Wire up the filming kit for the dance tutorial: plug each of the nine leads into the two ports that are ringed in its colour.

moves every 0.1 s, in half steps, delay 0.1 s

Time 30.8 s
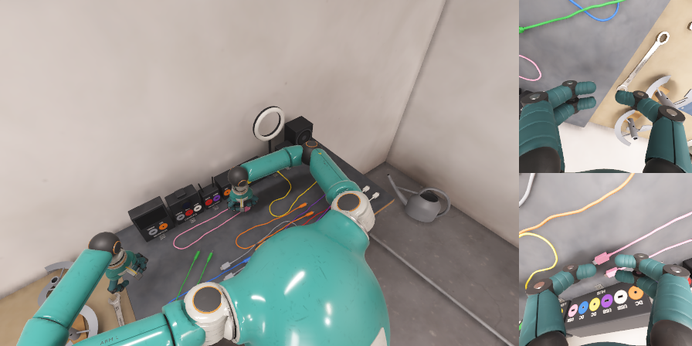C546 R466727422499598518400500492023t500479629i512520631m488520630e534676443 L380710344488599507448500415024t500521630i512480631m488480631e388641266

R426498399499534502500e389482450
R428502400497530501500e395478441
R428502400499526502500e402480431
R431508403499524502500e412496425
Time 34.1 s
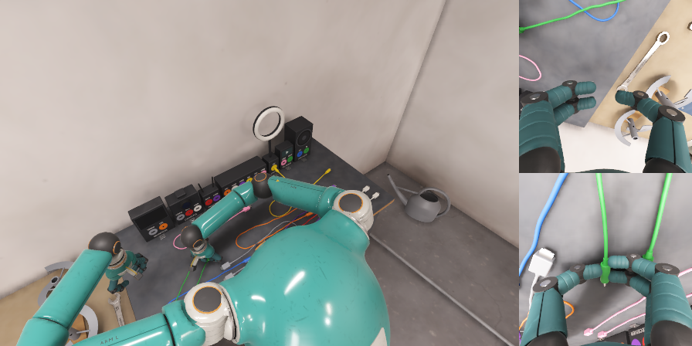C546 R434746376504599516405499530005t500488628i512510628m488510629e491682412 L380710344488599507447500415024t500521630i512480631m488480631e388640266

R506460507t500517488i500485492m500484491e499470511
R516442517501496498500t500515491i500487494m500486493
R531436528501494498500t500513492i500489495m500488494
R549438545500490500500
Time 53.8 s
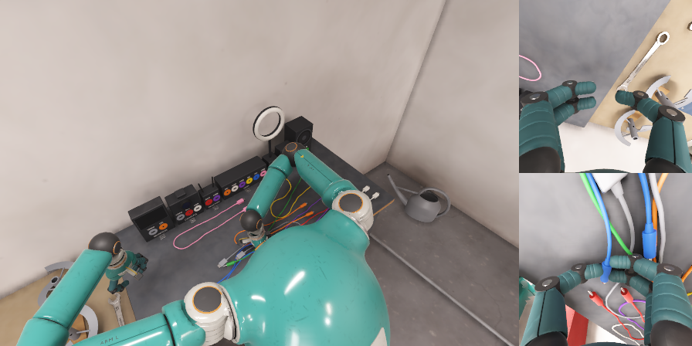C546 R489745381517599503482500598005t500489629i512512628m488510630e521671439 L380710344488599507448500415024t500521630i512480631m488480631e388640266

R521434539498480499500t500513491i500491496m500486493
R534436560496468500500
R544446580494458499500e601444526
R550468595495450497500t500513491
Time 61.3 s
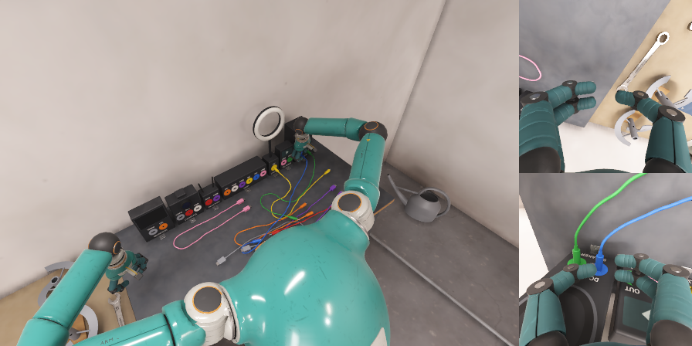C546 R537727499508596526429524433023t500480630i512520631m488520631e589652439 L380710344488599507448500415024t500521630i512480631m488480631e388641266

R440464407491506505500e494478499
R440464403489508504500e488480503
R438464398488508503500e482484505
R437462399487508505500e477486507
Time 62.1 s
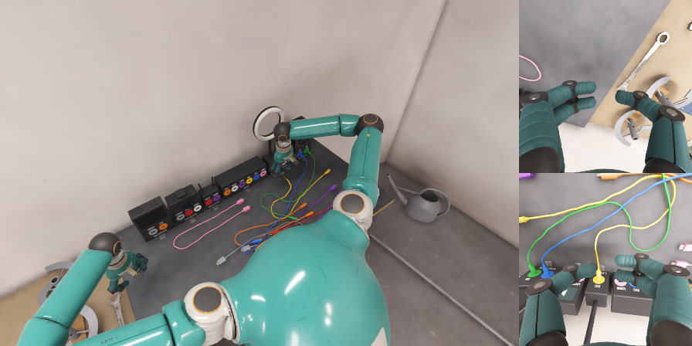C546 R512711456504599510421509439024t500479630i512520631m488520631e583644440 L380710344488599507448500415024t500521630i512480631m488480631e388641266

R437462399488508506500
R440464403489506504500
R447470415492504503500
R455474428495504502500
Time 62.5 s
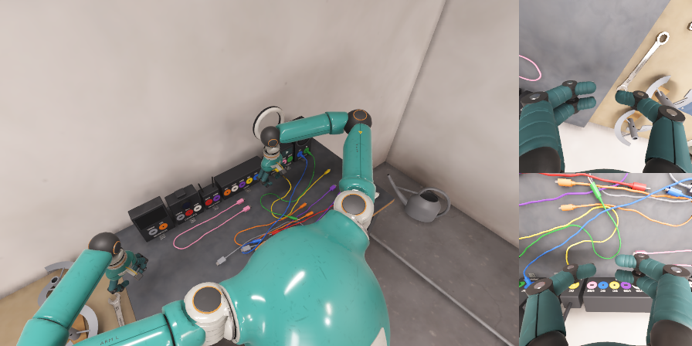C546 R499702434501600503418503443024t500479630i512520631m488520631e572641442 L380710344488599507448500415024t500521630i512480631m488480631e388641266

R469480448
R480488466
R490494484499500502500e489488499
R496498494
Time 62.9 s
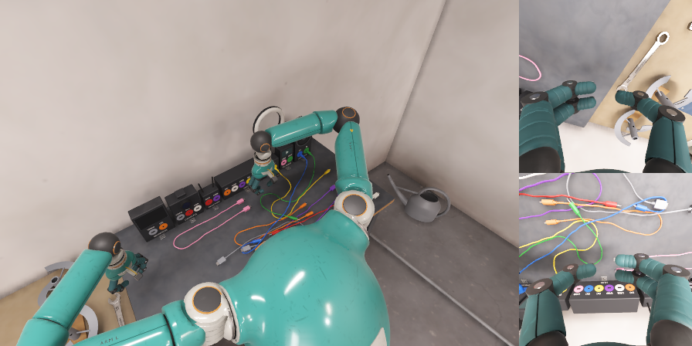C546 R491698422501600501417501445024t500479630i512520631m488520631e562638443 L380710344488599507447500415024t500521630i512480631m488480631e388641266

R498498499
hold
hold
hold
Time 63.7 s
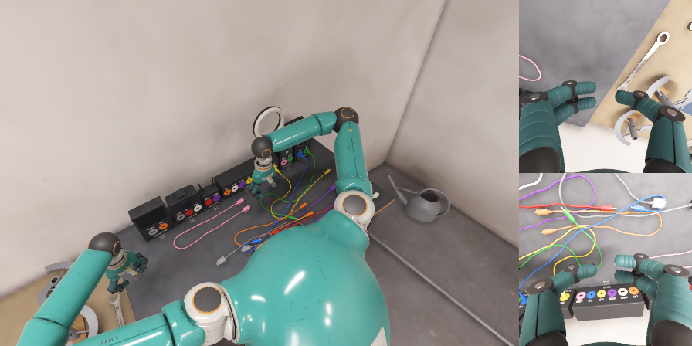C546 R492704419500600501410500456020t500481628i512518630m488518630e562639443 L380710344488599507448500415024t500521630i512480631m488480631e388641266

R520580476498572499500t500506497i500494498m500494498
R520574476499574502500t500508496i500493497m500493497
R517566479499568502500t500499501i500500501m500500501e496526505
R515562483500562500500t500495503m500504502e493524506
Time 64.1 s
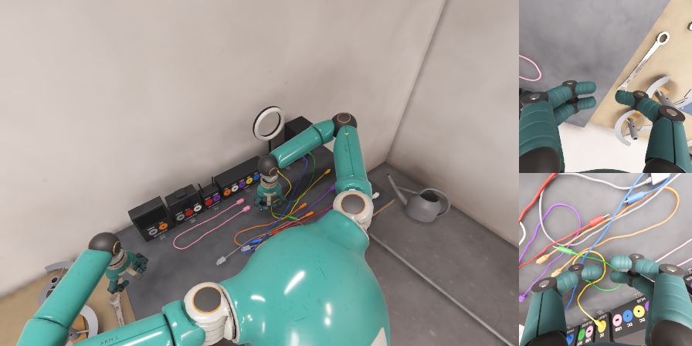C546 R497720414500600500400500507008t500488625i512513628m488512628e563646445 L380710344488599507448500415024t500521630i512480631m488480631e388641266

R511564485500560500500t500494504i500504503e490530506
R510564487500558500500
R509566491498552499500
R505562494500542500500
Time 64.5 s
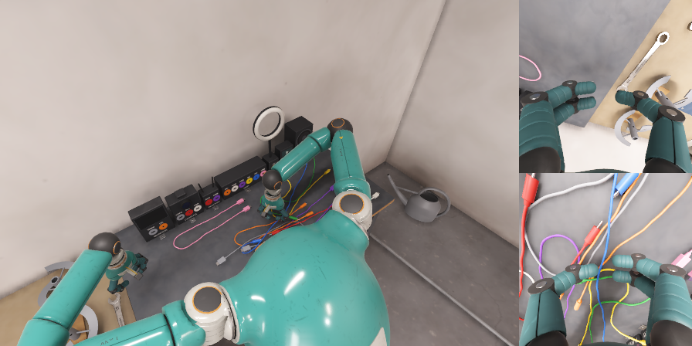C546 R499734412500600500413500549017t500482629i512517631m488517630e561652446 L380710344488599507447500415024t500521630i512480631m488480631e388641266

R504552495500526500500
R503536499500514500500t500506500i500496500m500496501
R500518500i500495500
Rt500506500i500495500m500495500
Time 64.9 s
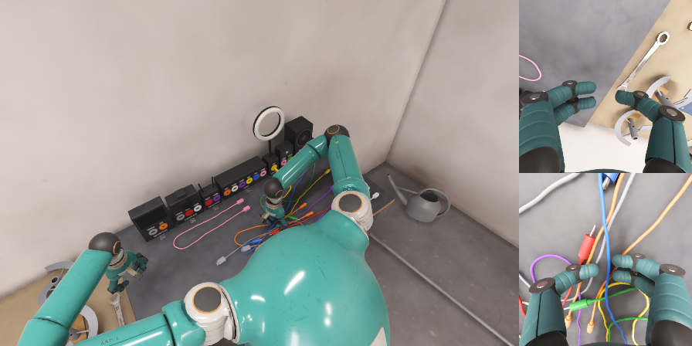C546 R500744411501600500423501564014t500484630i512515631m488516631e559660447 L380710344488599507447500415024t500521630i512480631m488480631e388641266

Rt500504500i500495500m500495500
Rt500503500i500495500m500495500
Rt500503500i500495500m500495500
Rt500504500i500495500m500495500
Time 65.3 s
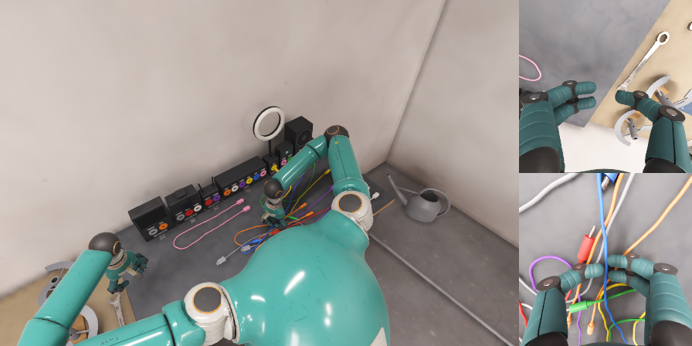C546 R499744411500600500423501564003t500489630i512509631m488510631e559660447 L380710344488599507448500415024t500521630i512480631m488480631e388641266

Rt500504500i500495500m500495500
Rt500504500i500495500m500495500
Rt500505499i500494499m500494499
Rt500501499i500498499m500498499
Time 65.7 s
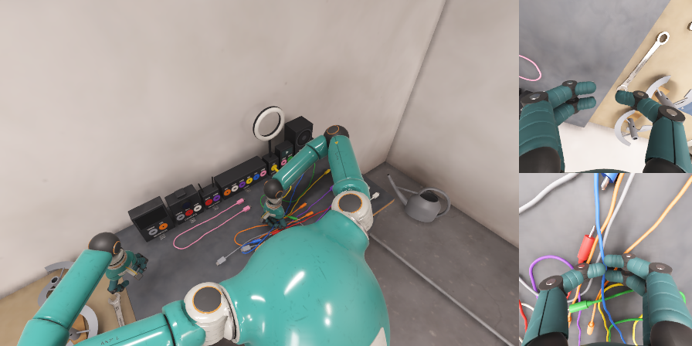C546 R499744411500600500423500564000t500492631i512506632m488506632e559660447 L380710344488599507448500415024t500521630i512480631m488480631e388641266

Rt500505496i500495497m500495497
Rt500509493i500492495m500493495
Rt500512492i500490494m500491494
Ri500490494
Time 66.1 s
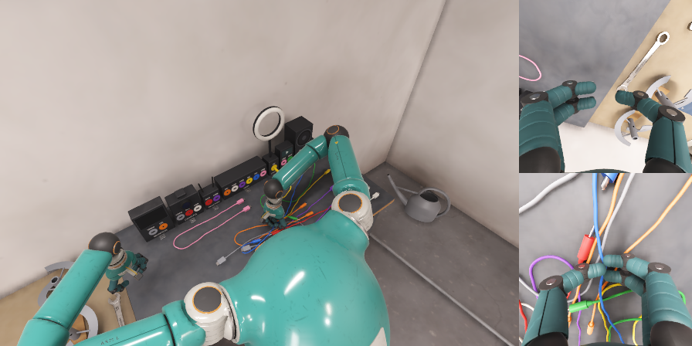C546 R499744411500600500423500564000t500492630i512505632m488504631e559660447 L380710344488599507448500415024t500521630i512480631m488480631e388641266

hold
hold
hold
hold
R501484503
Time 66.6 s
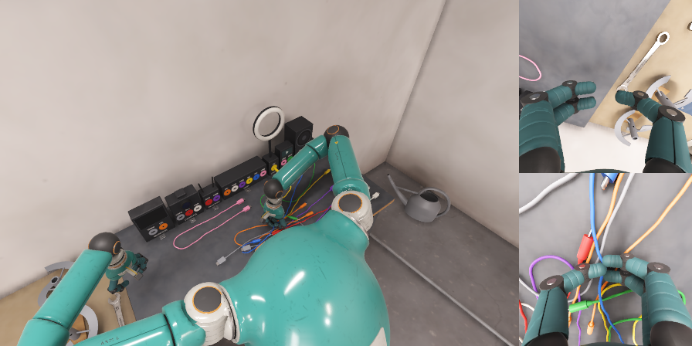C546 R499744411500600500423500564000t500493630i512504631m488504631e559660447 L380710344488599507448500415024t500521630i512480631m488480631e388641266

R502466505
R504450506
R503438508e520456494
R500432513e521452492
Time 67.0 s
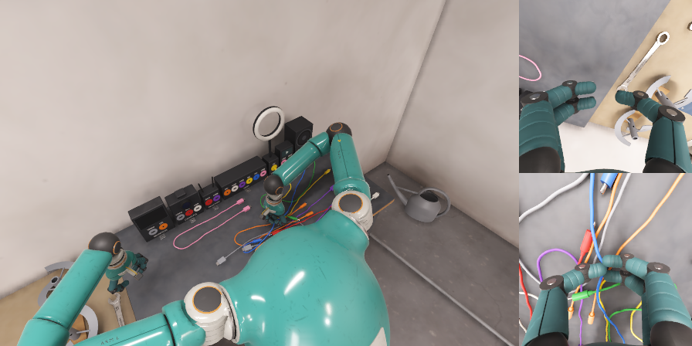C546 R500738412500600500423500564000t500493630i512504631m488504631e562656447 L380710344488599507447500415024t500521630i512480631m488480631e388641266

R499430515e522454491
R497432516500500500500
R493432519
R492430521
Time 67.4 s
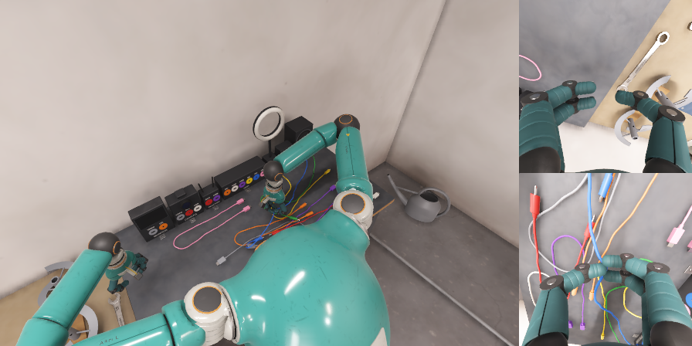C546 R500723415500600500423500563000t500493630i512504631m488504631e566646445 L380710344488599507448500415024t500521630i512480631m488480631e388640266

R489422524
R486422524
R488420525
R488422525
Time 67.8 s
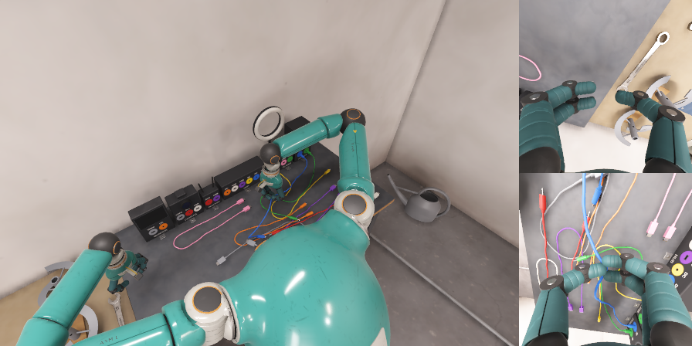C546 R498706420500600500423500563000t500493630i512504631m488504631e568640443 L380710344488599507448500415024t500521630i512480631m488480631e388640266

R488422525e501468489
R486424524e494466488
R487428523
R489438519
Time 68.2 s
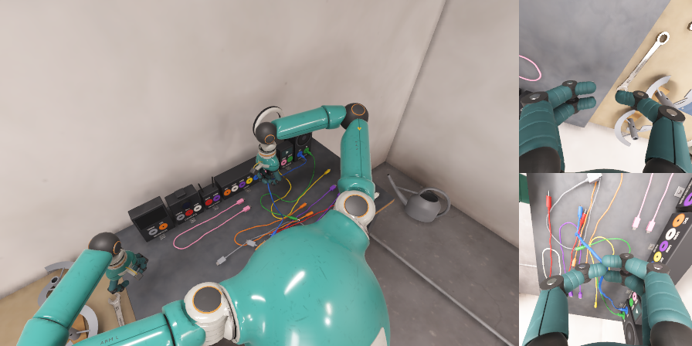C546 R495689425500600500423500563000t500493630i512504631m488504631e568633440 L380710344488599507448500415024t500521630i512480631m488480631e388641266

R492450516
R495464511
R495474506
R496486500m500491494
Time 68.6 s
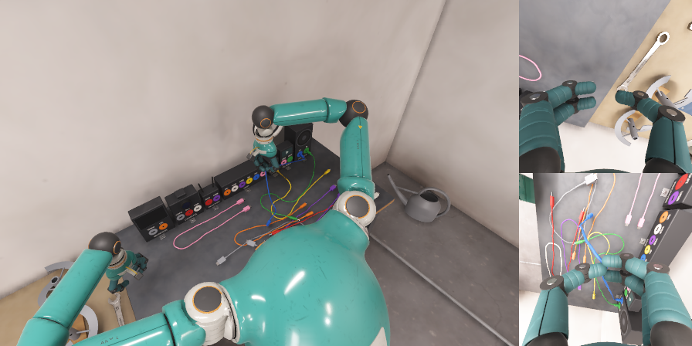C546 R494678429500600499422500563000t500493630i512504631m488504631e567630439 L380710344488599507447500415024t500521630i512480631m488480631e388641266

R495492497
R495496496
hold
hold
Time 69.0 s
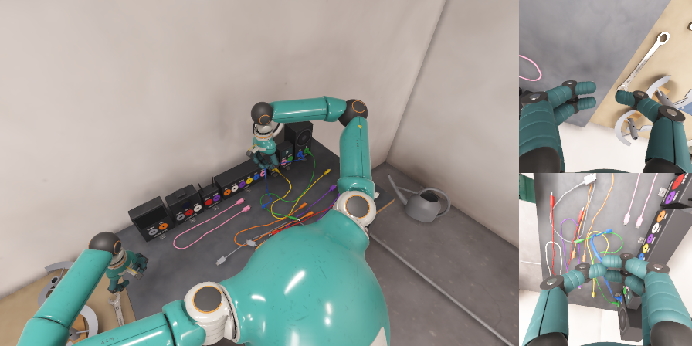C546 R494676430500600500423500563000t500493630i512504631m488505632e567629439 L380710344488599507447500415024t500521630i512480631m488480631e388641266

hold
hold
hold
hold
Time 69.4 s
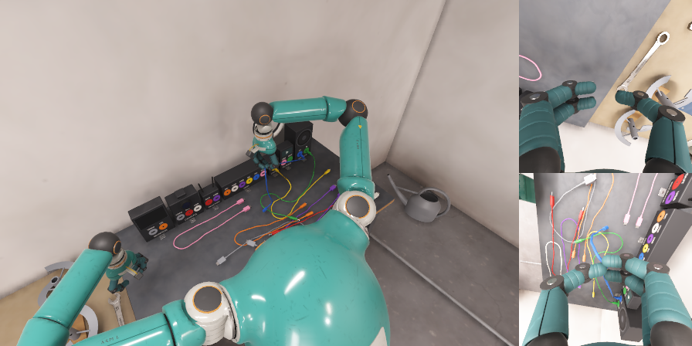C546 R494676430500600500422500563000t500493630i512504631m488505632e567629439 L380710344488599507448500415024t500521630i512480631m488480631e388641266

hold
hold
hold
hold
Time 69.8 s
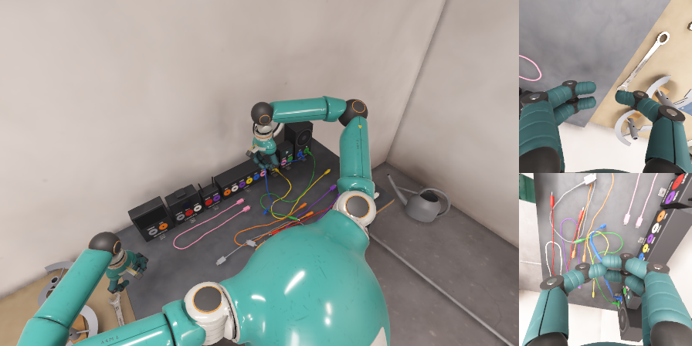C546 R494676430500600500422500563000t500493630i512504631m488505632e567629439 L380710344488599507448500415024t500521630i512480631m488480631e388641266

hold
hold
hold
hold
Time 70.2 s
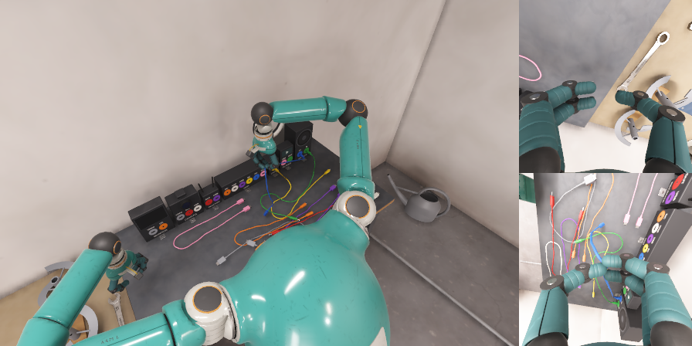C546 R494676430500600500422500563000t500493630i512504631m488505632e567629439 L380710344488599507448500415024t500521630i512480631m488480631e388641266

hold
hold
hold
hold
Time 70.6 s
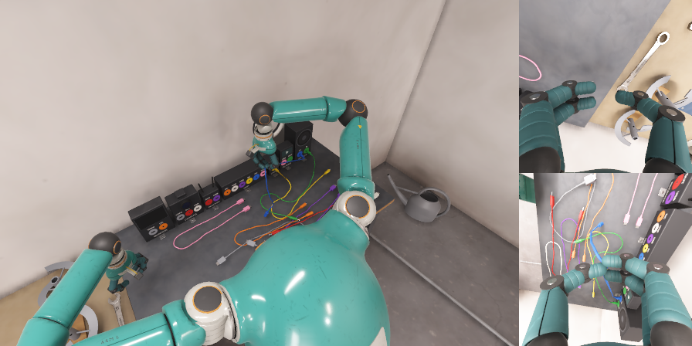C546 R494676430500600500422500563000t500493630i512504631m488505632e567629439 L380710344488599507448500415024t500521630i512480631m488480631e388641266

hold
hold
hold
hold
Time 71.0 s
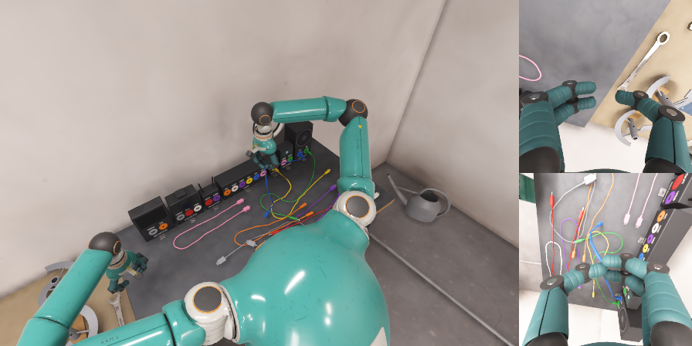C546 R494676430500600500422500563000t500493630i512504631m488505632e567629439 L380710344488599507448500415024t500521630i512480631m488480631e388641266

hold
R491488500
R483480508
R476480513
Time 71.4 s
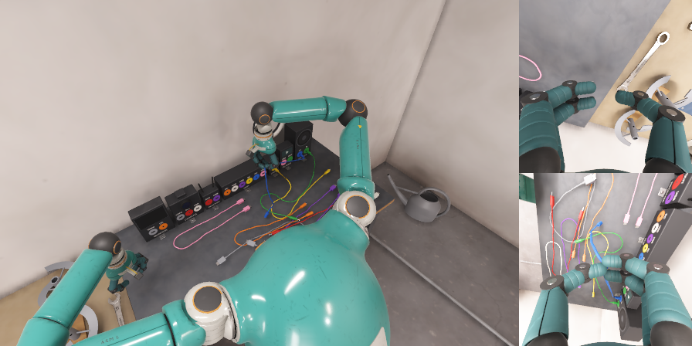C546 R493676430500600500423501563000t500493630i512504631m488505632e566629439 L380710344488599507448500415024t500521630i512480631m488480631e388641266

R470486517
R466490520502500501500
R467494522m500490493
R471504519
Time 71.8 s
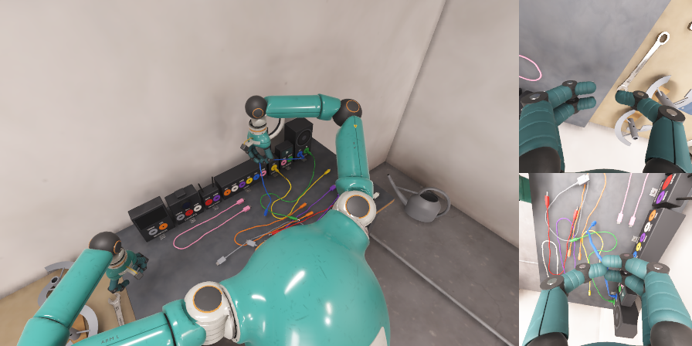C546 R488673435500600499423501563000t500493631i512504631m488505632e561629440 L380710344488599507447500415024t500521630i512480631m488480631e388641266

R476516513
R488528506
R497536501e503508504
R504540500
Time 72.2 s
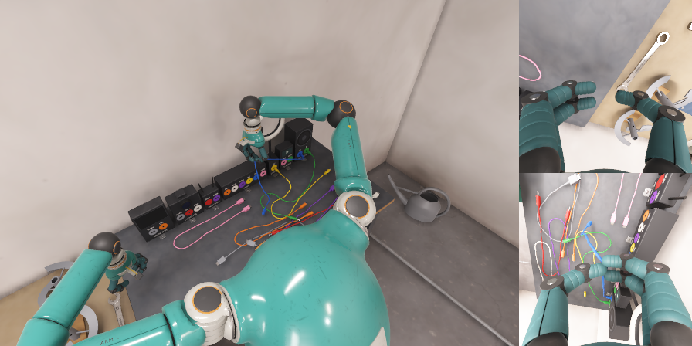C546 R484676438500600500422500563000t500493630i512504631m488505632e558631441 L380710344488599507448500415024t500521630i512480631m488480631e388641266

R507540499
R511542501
R514538502
R519536502
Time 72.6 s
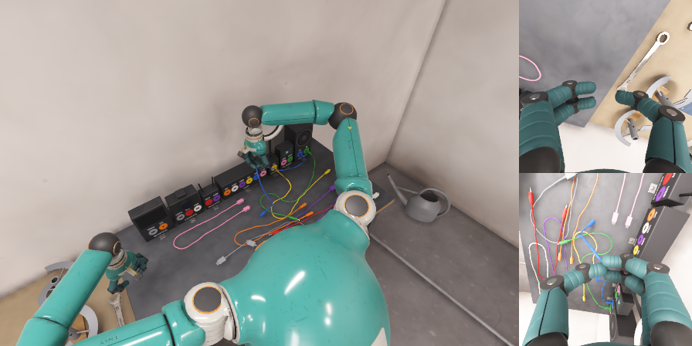C546 R485685438500600500423500563000t500493630i512504631m488504632e560634442 L380710344488599507448500415024t500521630i512480631m488480631e388640266

R523536502
R536544504
R545552508
R551556509
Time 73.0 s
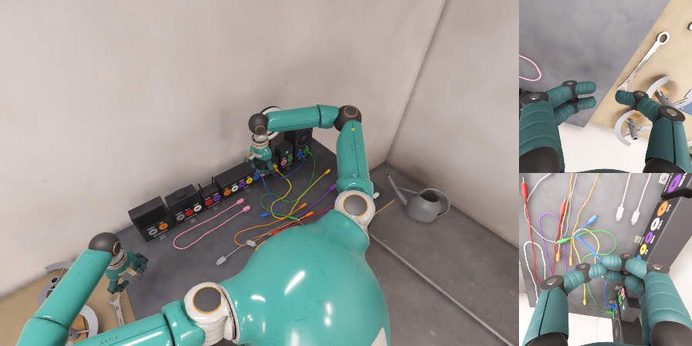C546 R491694439500600500423500563000t500493630i512504631m488504632e565637442 L380710344488599507448500415024t500521630i512480631m488480631e388640266

R552556507e549514494
R554558508
R553556510
R554556512
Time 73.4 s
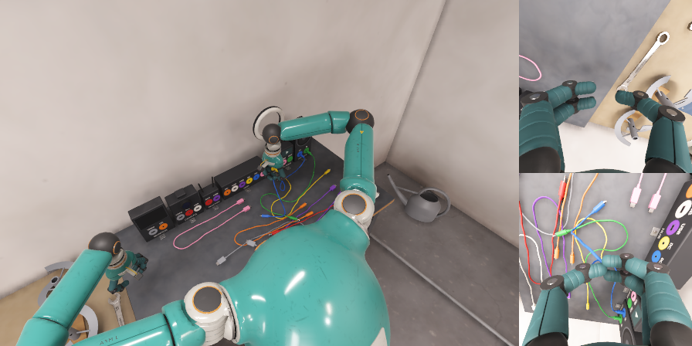C546 R502706441500600500423500563000t500493630i512504631m488504632e577641441 L380710344488599507447500415024t500521630i512480631m488480631e388640266

R556554513
R557552516
R556550518
R557548520
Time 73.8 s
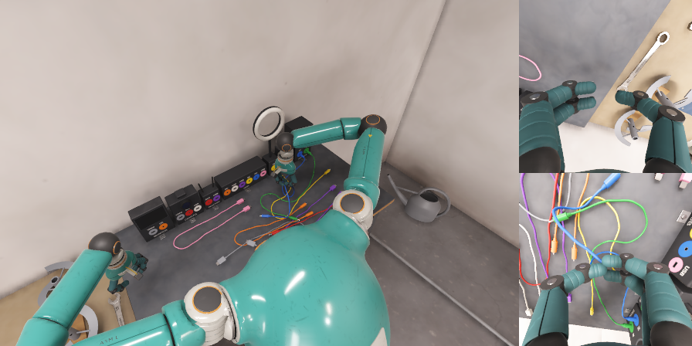C546 R514718444500600500423500564000t500493630i512504631m488504632e587645439 L380710344488599507447500415024t500521630i512480631m488480631e388640266

R560546522
R560546524
R555544524
R551538522
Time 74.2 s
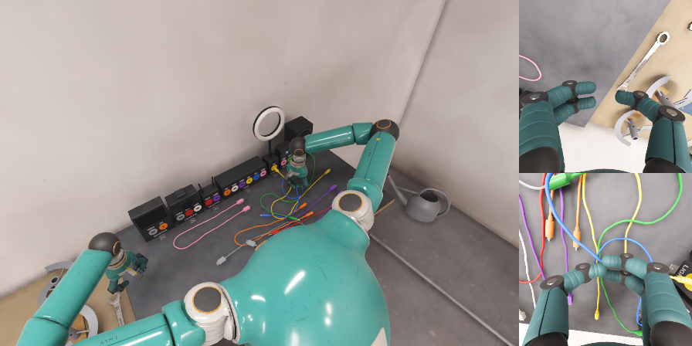C546 R527729449500600500423500564000t500493630i512504631m488504632e596648434 L380710344488599507447500415024t500521630i512480631m488480631e388640266

R544532519
R532524513
R523518508
R513510506
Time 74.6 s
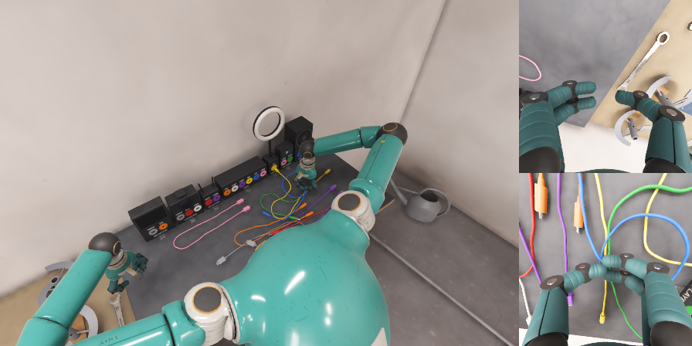C546 R536736453500600500423500564000t500493630i512504631m488504632e602649431 L380710344488599507448500415024t500521630i512480631m488480631e388640266

R505504503
hold
R500500500
hold
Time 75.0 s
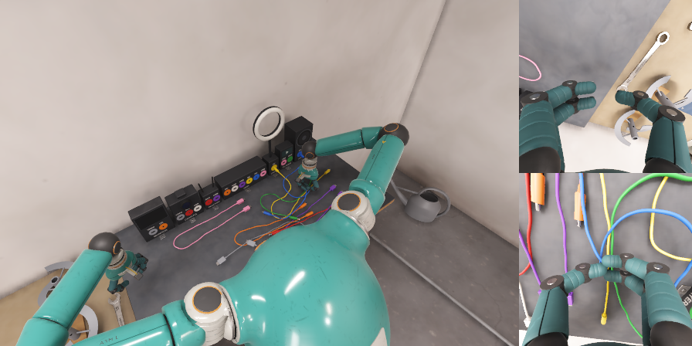C546 R538737454500600500423500564000t500493630i512504631m488504632e602649431 L380710344488599507448500415024t500521630i512480631m488480631e388640266

hold
R500502500t500508493i500494495m500493494
R500504500t500499497i500503498m500503497
R500504500t500488500i500514499m500513499
